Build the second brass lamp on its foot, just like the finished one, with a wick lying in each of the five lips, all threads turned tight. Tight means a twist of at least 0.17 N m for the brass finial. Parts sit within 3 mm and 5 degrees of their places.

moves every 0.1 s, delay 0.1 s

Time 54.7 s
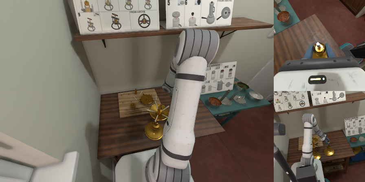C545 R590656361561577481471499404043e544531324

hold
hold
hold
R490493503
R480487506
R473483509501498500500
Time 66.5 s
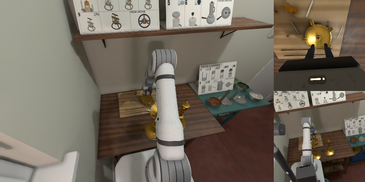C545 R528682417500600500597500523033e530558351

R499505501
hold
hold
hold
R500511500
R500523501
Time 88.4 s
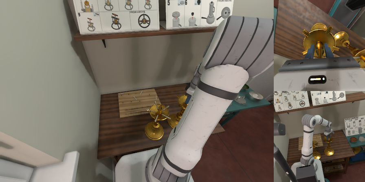C545 R588636362500600500436500423034e550520299

R500500500500445501500
R500500500500445501500
R500500500500446501500
R500500500500446500500
R500500500500446500500
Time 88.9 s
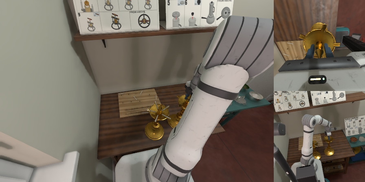C545 R587636362500600500530500405034e550520299

R500500500500446501500
R500500499500446501500
R500500500500445500500
R500500500500445500500
R500500500500446500500
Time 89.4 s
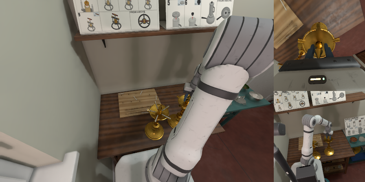C545 R588636362500600500596500474034e550520299

R500500500500446501500
R500500500500446501500
R500500500500446500500
R500500500500446500500
R500500500500445500500
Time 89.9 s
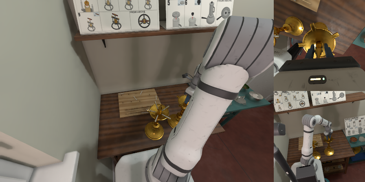C545 R588636362500600500581500559034e550520299

R500500500500445501500
R500500499500446501500
R500500499500448500479
R500500500500464500500
R500500500500484500500
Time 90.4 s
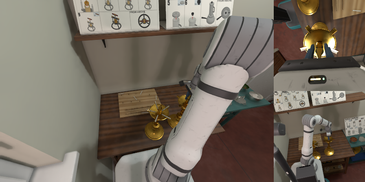C545 R588636362500600499485501599034e550520299

R500500500500496500500
hold
hold
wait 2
R500500499500509500500
R500500499500527500500
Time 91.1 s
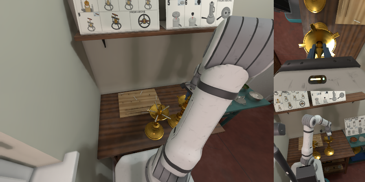C545 R587636362500600500471500596024e550520299

R500500499500541500500
R500500500499547499500
R500500500499548499500
R500500500499547499500
R500500500500547500500
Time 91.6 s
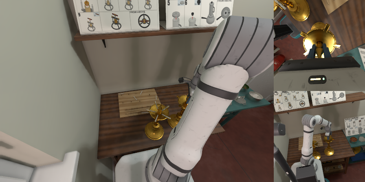C545 R587636362500600500539500592024e550520299

R501500501500547500500
R501500501499548499500
R501500501500548499500
R501500501500547499500
R501500501500547499500
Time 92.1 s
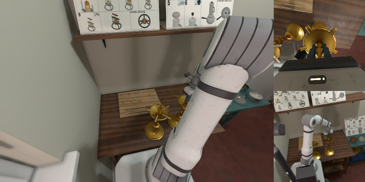C545 R587636362500600499593500538024e550520299

R501500501500548499500
R502500501500548499500
R502500501500547499500
R502500501500547499500
R501500500500548499500
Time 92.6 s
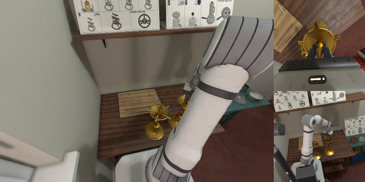C545 R587636362500600499584500446024e551520299

R502500500500548499500
R502500500500547499500
R501500499499547499500
R501500499499547499500
R501500499499548499500
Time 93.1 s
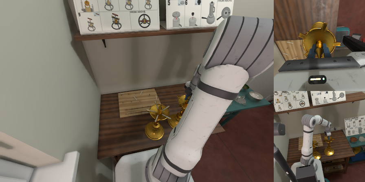C545 R587636362499600500513500401024e550520298

R501500499499548499500
R501500499500547499500
R501500498500547500500
R501500499500548500500
R500500499500548499500
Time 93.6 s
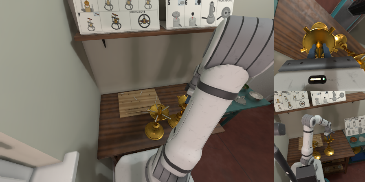C545 R587636362500600500439500421024e550520298

R500500499500547499500
R500500498500547499500
R500499498500548499500
R500499499500538499510
R500499499500521499500
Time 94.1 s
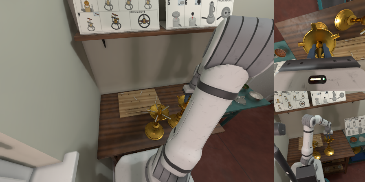C545 R587636362500600500400500505024e550520298

hold
R500500500500501500500
R500500500
hold
hold
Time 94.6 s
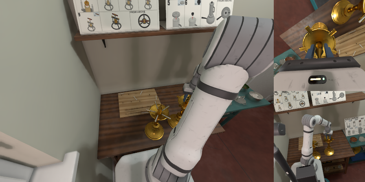C545 R587636362500600500403500523034e550520298

hold
hold
R500500500500478500500
R500500500499456500500
R500500500499447500500
R500500500500446500500
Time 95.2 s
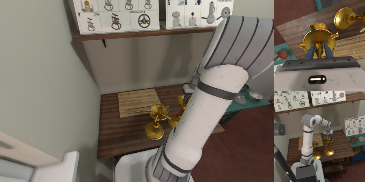C545 R587636362501600500400501492034e550520299

R500500500500445500500
R500500500500445501500
R500500500500446501500
R501500500500446500500
R500500500500446500500
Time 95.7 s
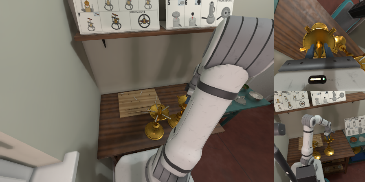C545 R587636362500600500453500412034e550520298

R500500500499446500500
R500500500499446500500
R500500500500445500500
R500500499500445501500
R500500500499446500500
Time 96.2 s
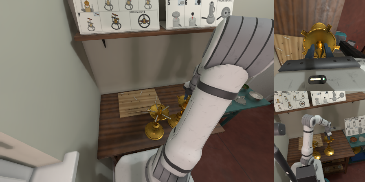C545 R587636362501600500548500413034e550520298

R500500500499446500500
R500500500500446500500
R500500500500446501500
R500500500500445500500
R500500500500445500500
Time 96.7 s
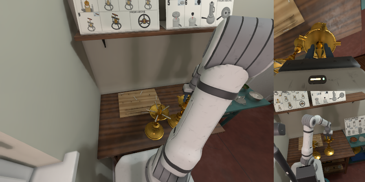C545 R587636362501600500599499483034e550520299

R500500500499446500500
R500500500499446500500
R500500500500446500500
R500500499500446501500
R500500499500446500500
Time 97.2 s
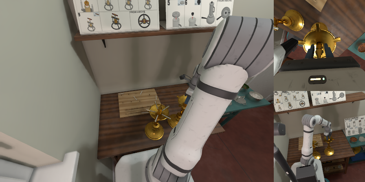C545 R587637362501600500567500574034e550520299

R500500500500445500500
R500500501500449500479
R500500500500466500500
R500500500500485500500
hold
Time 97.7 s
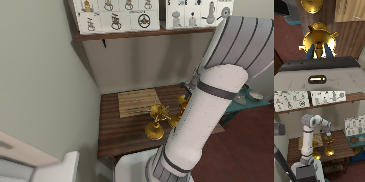C545 R587637362501600500476500597033e550520299

hold
hold
hold
R500499500500510500500
R500499500500529500500
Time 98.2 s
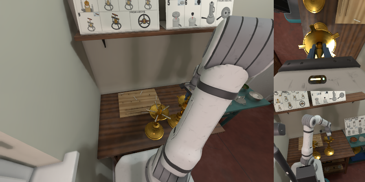C545 R587637362501600500474500597024e550520299

R500499500500543500500
R500499500500547500500
R500499500500547500500
R500499500500547500500
R500499500500547499500
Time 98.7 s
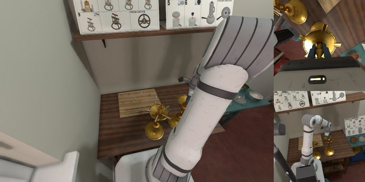C545 R587637362501600500549500587024e550520299

R500499500500547499500
R500499500500547500500
R500499500500547499500
R500499500500547499500
R500499500500547499500
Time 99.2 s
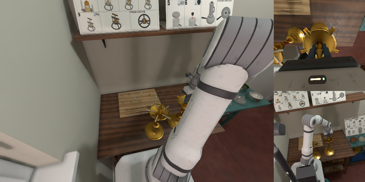C545 R587637362500600500598500519024e550520299

R500499500500547499500
R500500500500547499500
R499500500500547499500
R499500500500548499500
R499500500500548499500
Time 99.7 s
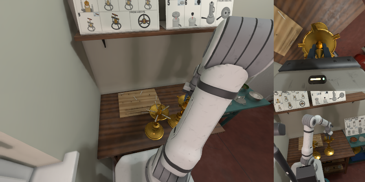C545 R587637362500600500578500437024e550520299

R499499500500547499500
R499499500500547499500
R499499500500547499500
R499499500500547500500
R499499500500547500500
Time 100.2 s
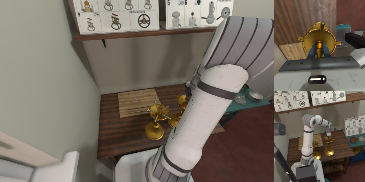C545 R587637362500600500502500400024e550520299

R499499500500547500500
R499499500500547500500
R500499500500547500500
R500499501500547500500
R500500501500547499500
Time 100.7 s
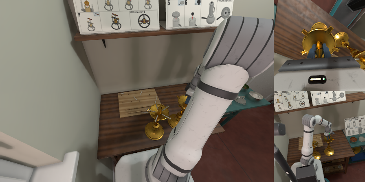C545 R587637362500600501425500434024e550520299

R500500501500547499500
R500499501500547499500
R500499501500547499510
R500499501500536499500
R500499501500519499500
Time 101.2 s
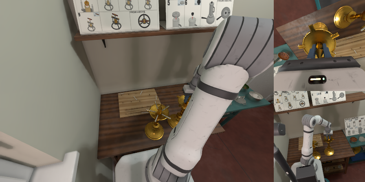C545 R587637362500600501401500513024e550520299

R500499500500507499500
hold
hold
R501500500
hold
R500500500
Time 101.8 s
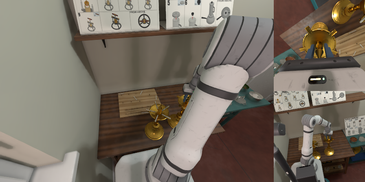C545 R587637362501600501403501523034e550520298

hold
hold
R500500500500496500500
R500500500500478500500
R500500500500458500500
R500500500500448500500
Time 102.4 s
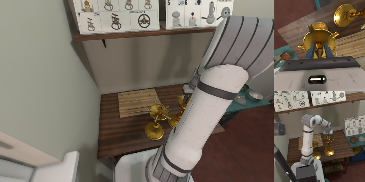C545 R587637362501600501400501502034e550520298

R500500500500446500500
R500499500499446500500
R500499500499446499500
R500500500500446500500
R500500500500446500500
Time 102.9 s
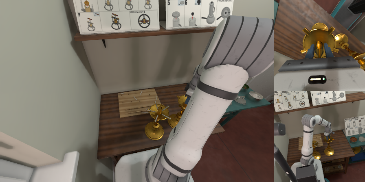C545 R587637362501600501444502417034e550520298

R501500500500446500500
R500500500499445499500
R500500500499446499500
R500499500499446500500
R500499500500446500500
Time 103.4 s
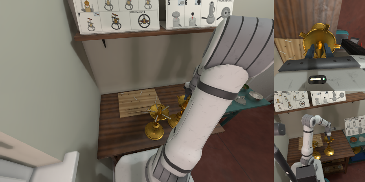C545 R587637362501600501539500408034e550520298

R500500500500446500500
R500500499499446500500
R500500500499446500500
R500500500500446500500
R500500500500446499500
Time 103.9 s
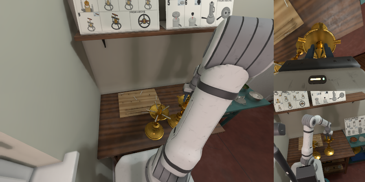C545 R587637362501600501598500483034e550520298

R500499500500446499500
R500499500500446500500
R500500500499446500500
R500500500499446499500
R500500500500445499500
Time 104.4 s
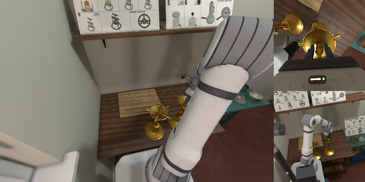C545 R587637362501600501568499573034e550520298

R500500500500446500500
R500500499500446500500
R500500500500449500479
R500499500500466500500
R500499500500486500500
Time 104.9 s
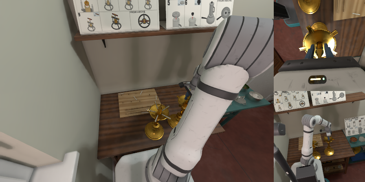C545 R587637362501600501480499598034e550520298

hold
R500500500500499500500
hold
hold
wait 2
R500500500500511500500
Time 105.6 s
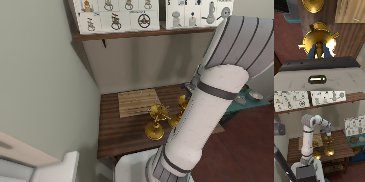C545 R587637362501600501474499596024e550520298

R500500500500529500500
R500500500500542500500
R500500500501547500500
R500500500501547500500
R500500500501547500500
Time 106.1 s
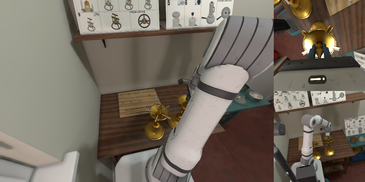C545 R587637362501600501527499596024e550520298

R500500500501547500500
R500500500501547500500
R500500500501547500500
R500500500501547500500
R500500500501547500500
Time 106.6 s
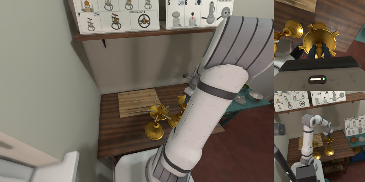C545 R587637362501600500591499542024e550520299

R500500500501548500500
R500500500501548500500
R500500500501547500500
R500500500501547500500
R500500500501547500500
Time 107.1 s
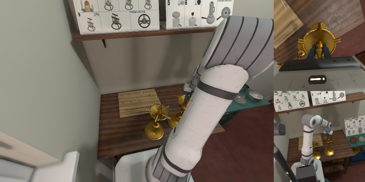C545 R587637362501600501591500458024e550520298

R500500500501547500500
R500500500501547500500
R500500500501547500500
R500500500501547500500
R500500500501547500500
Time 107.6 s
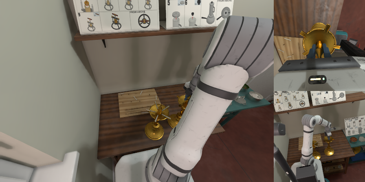C545 R587637362501600501527500404024e550520298

R500500500501547500500
R500500500501547500500
R500500500501547500500
R500500500501548500500
R500500500501548500500
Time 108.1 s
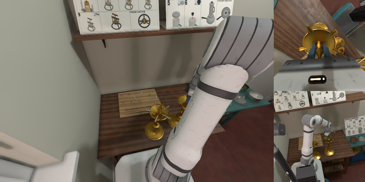C545 R587637362501600500444501417024e550520299

R500500500501547501500
R500500500501547501500
R500500500501547500500
R500500500501547500510
R500500500501536500500
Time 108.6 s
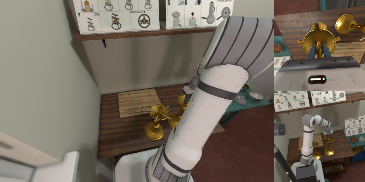C545 R587637362500600501401500490024e550520299

R500500500501519500500
R500500500500506500500
R500500500500501500500
hold
hold
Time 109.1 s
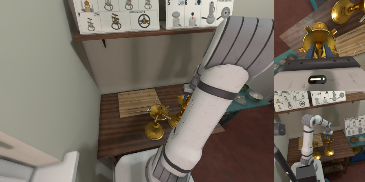C545 R587637362500600501403500524034e550520299

hold
hold
R500499500500478500500
R500499500500456500500
R500500500500447500500
R500500500500447499500
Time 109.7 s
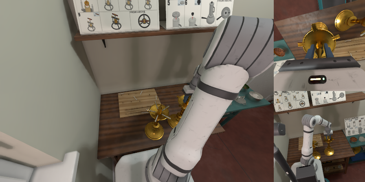C545 R587637362500600501401500483034e550520298

R500500500500447499500
R500500499500447500500
R500500500500447500500
R500499500500447500500
R500499500500446500500
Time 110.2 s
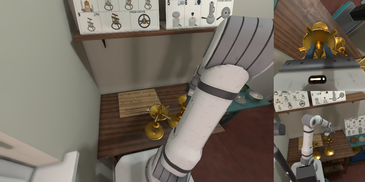C545 R587637362500600501458501409034e550520298

R500500500500446500500
R500500500500447499500
R500500500500447499500
R500499500500447500500
R501500500500447500500
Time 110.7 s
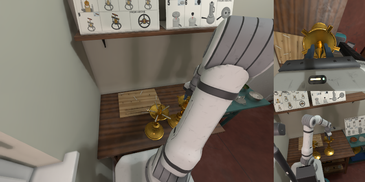C545 R587637362500600501553501415034e550520298

R500500500500446500500
R500500499500446499500
R500499500500447499500
R500499500500447499500
R500500500500447500500
